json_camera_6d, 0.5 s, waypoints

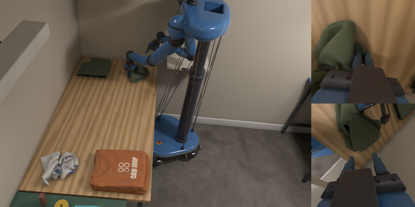R -56 -456 2440, -45 59 67, -74 -67 9, 55. L -245 -264 2475, -10 75 66, -95 -27 17, 14. Base. Camera 1479, 10 -74 -66
{"right": {"position": [-0.056, -0.456, 2.440], "rotation": [-0.500, 0.459, -0.734, -0.741, -0.665, 0.089], "gripper": 0.055}, "left": {"position": [-0.245, -0.264, 2.475], "rotation": [-0.305, 0.608, -0.733, -0.947, -0.273, 0.168], "gripper": 0.014}, "base": [0.000, 0.000, 0.000]}

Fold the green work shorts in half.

{"right": {"position": [-0.057, -0.457, 2.440], "rotation": [-0.500, 0.459, -0.734, -0.742, -0.665, 0.090], "gripper": 0.055}, "left": {"position": [-0.237, -0.258, 2.475], "rotation": [-0.309, 0.608, -0.732, -0.946, -0.273, 0.173], "gripper": 0.005}, "base": [0.000, 0.000, 0.000]}
